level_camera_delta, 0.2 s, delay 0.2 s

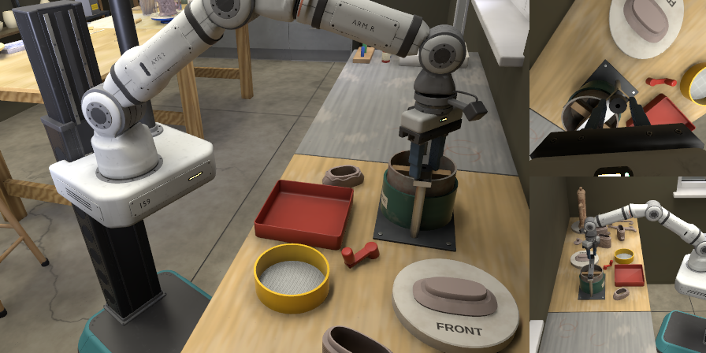R 283 420 713, 0 100 -1, -86 0 -51, 41. Base. Camera 594, -3 51 86, 100 6 0

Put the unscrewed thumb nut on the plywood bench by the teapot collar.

R500500500501556499480
